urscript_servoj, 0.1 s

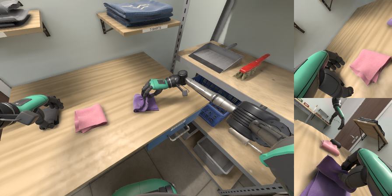R joints 52 35 -51 60 130 -73 -95, 537 -111 859, 1 59 -81, 0 81 59, 2, tips 14 41 122, 18 58 126, 3 59 126, -12 51 122, -28 53 109. L joints 67 94 -74 139 47 -48 53, 424 265 954, 14 -2 -99, -98 16 -15, 62, tips 15 -9 125, 21 -86 126, 4 -86 126, -13 -86 122, -28 -88 109. Torso joints 266. Base. Head -12 42. Camera 125 -17 1318, 65 -16 -74, -21 -98 2
servoj([0.9080, 0.6126, -0.8877, 1.0421, 2.2691, -1.2671, -1.6538]) # right
rq_move(250) # right
set_thumb([0.014, 0.041, 0.122]) # right
set_index([0.018, 0.058, 0.126]) # right
set_middle([0.003, 0.059, 0.126]) # right
set_ring([-0.012, 0.051, 0.122]) # right
set_little([-0.028, 0.053, 0.109]) # right
servoj([1.1772, 1.6339, -1.2855, 2.4248, 0.8157, -0.8311, 0.9316]) # left
rq_move(90) # left
set_thumb([0.015, -0.009, 0.125]) # left
set_index([0.021, -0.086, 0.126]) # left
set_middle([0.004, -0.086, 0.126]) # left
set_ring([-0.013, -0.086, 0.122]) # left
set_little([-0.028, -0.088, 0.109]) # left
set_torso([0.266])
set_base([0.000, 0.000, 0.0000])
set_head([-0.2106, 0.7345])

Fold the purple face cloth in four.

servoj([0.8906, 0.5817, -0.8570, 0.9341, 2.3082, -1.3358, -1.7349]) # right
rq_move(255) # right
set_thumb([0.019, 0.069, 0.108]) # right
set_index([0.020, 0.039, 0.117]) # right
set_middle([0.004, 0.047, 0.121]) # right
set_ring([-0.013, 0.051, 0.122]) # right
set_little([-0.028, 0.052, 0.109]) # right
rq_move(89) # left
set_little([-0.027, -0.088, 0.109]) # left
set_head([-0.2124, 0.7343])
